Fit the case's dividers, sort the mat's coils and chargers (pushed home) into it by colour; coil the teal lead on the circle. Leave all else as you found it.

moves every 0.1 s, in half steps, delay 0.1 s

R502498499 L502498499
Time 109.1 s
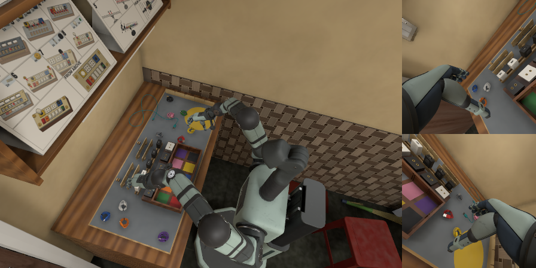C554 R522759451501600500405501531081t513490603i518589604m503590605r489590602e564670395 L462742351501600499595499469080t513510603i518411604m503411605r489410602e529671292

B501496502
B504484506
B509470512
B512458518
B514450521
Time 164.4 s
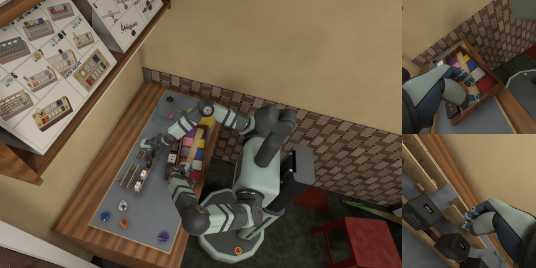C554 R452792428496599514404493526000t512533604i520543605m505543605r491537547e528704437 L514772382531595495485500401028t512481605i520440605m505440605r492466556e518689304

hold
hold
hold
hold
hold
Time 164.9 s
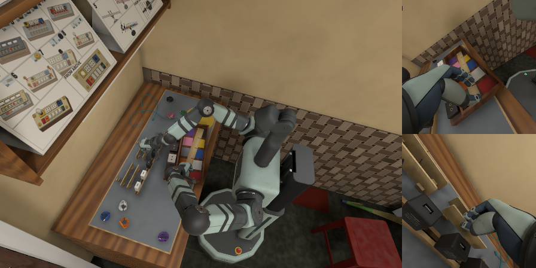C554 R452792428496599514404493526000t513533604i520543605m505543605r491537547e528704437 L514772382531595495485500401028t512481605i520440605m505440605r492466556e518689304

R502492499
R502486499
hold
hold
hold
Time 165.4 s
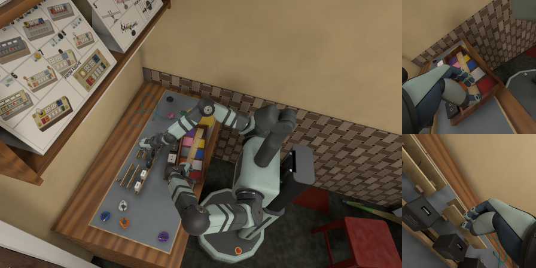C554 R452790428496599514404493526000t513533604i520543605m505543605r491537547e529703437 L514772382531595495485500401028t512481605i520440605m505440605r492466556e518689304

hold
R503498501
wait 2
R503498501501502502500
R501500502503502507500
R500502500503502507500
R502504499
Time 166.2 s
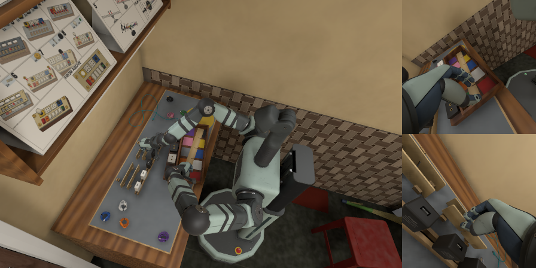C554 R452790428494599515404490527000t513533604i520543605m505543605r491537547e529703437 L514772382531595495485500401028t512481605i520440605m505440605r492466556e518689304

R503506501
R503508501
R501510502
R501510502
R503510501t505530483i495483491m498485491
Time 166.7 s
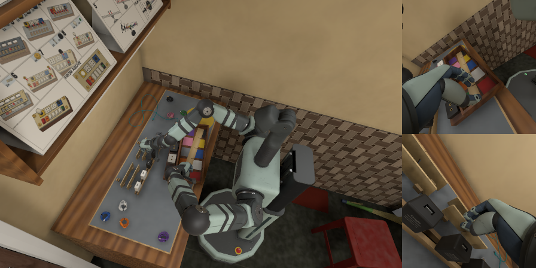C554 R452793428493599516404489527000t513533604i520543605m505543605r491537547e528704436 L514772382531595495485500401028t512481605i520440605m505440605r492466556e518689304

R503510501
R503510501
R503498501
hold
hold
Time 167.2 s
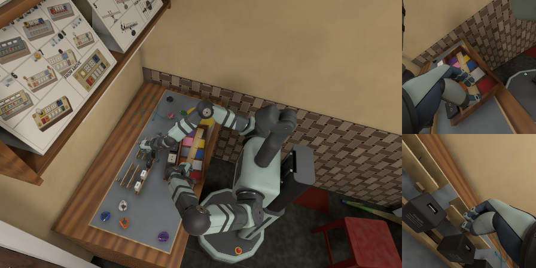C554 R452794428493598516404489527000t513533604i520543605m506543605r491537547e528705436 L514772382530595495485500401028t512481605i520440605m505440605r492466556e518689304

hold
hold
hold
R503500501t502518492i497490495m499491495
Rt500502500i500499500m500499500
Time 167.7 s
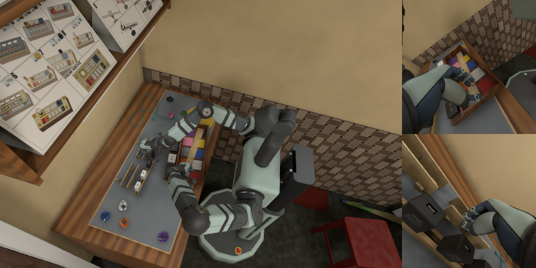C554 R452794428493598516404489527000t513533604i520543605m506543605r491537547e528705436 L514772382531595495485500401028t512481605i520440605m505440605r492466556e518689304

Rt500499500i500501500m500501500
hold
Rt500500499i500501499m500501499
Ri500501500
Rt500497500i500505500m500504500
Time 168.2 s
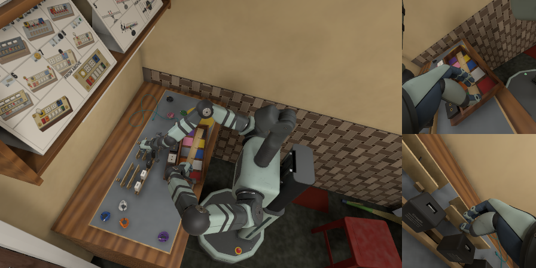C554 R452794428493599516404489527001t513530604i521544605m506544605r491537547e528705436 L514772382531595495485500401028t512481605i520440605m505440605r492466556e518689304

Rt500492500i499510500m500511500r500499504
Rt500489500i500512500m499513500r500497505
Rt500492500r500498505
Rt500496500i500505500r500499504
Rr500500504
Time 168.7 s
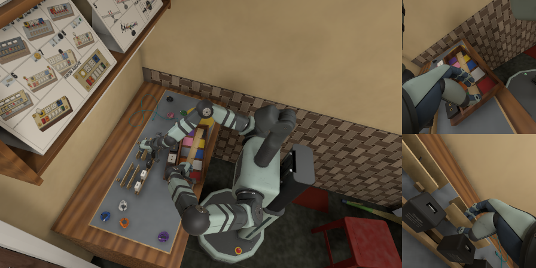C554 R452794428493599516404489527024t513521604i520557605m506558605r491534552e528705436 L514772382531595495485500401028t512481605i520440605m505440605r492466556e518689304

hold
hold
hold
hold
R504490500
R504472500
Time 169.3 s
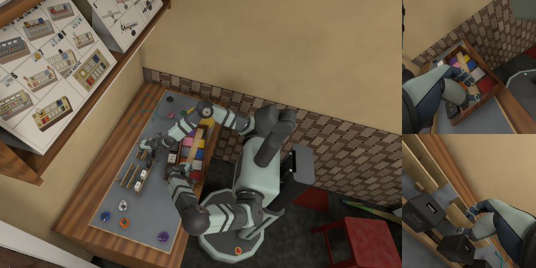C554 R452794428493599516404489527025t513520604i520558605m505558605r491534555e528705436 L514772382531595495485500401028t512481605i520440605m505440605r492466556e518689304

R504458500
R504450500
R507440502500498500500
R512426504500494500500
R529428519501482497500
